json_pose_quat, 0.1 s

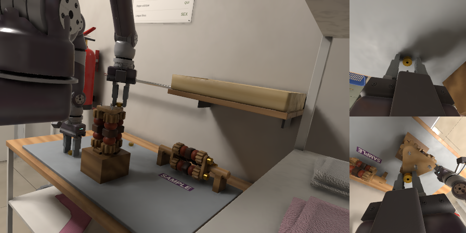R 420 29 270, 0 0 -100, -69 73 0, 24. L 370 240 27, 0 0 -100, 19 -98 0, 42. Base. Camera -109 -621 405, 78 59 -19, 62 -77 14
{"right": {"position": [0.420, 0.029, 0.270], "rotation": [0.001, 0.370, -0.929, 0.000], "gripper": 0.024}, "left": {"position": [0.370, 0.240, 0.027], "rotation": [0.002, -0.996, -0.094, 0.001], "gripper": 0.042}, "base": [0.000, 0.000, 0.000]}

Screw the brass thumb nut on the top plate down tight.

{"right": {"rotation": [0.001, 0.403, -0.915, 0.001], "gripper": 0.039}}
